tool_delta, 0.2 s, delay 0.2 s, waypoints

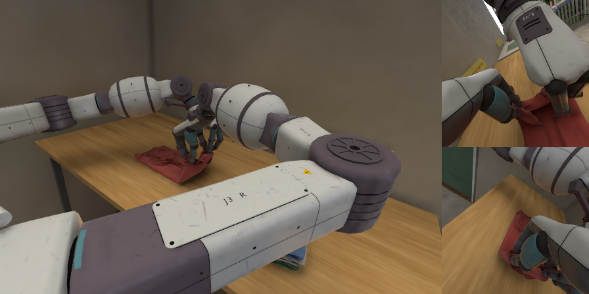R -78 413 724, 11 99 -9, -76 14 63, 0, tips 18 46 153, 26 64 154, 6 66 154. L -10 414 821, 11 99 -10, -91 14 39, 0, tips 21 -46 153, 33 -64 156, 6 -65 154. Base. Camera 1321, 4 44 90, 100 -9 0

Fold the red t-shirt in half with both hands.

R502545463500500500500t507530488i503483492m500492496 L490544463509503500500t503470488i496522490m500509496 B500500499
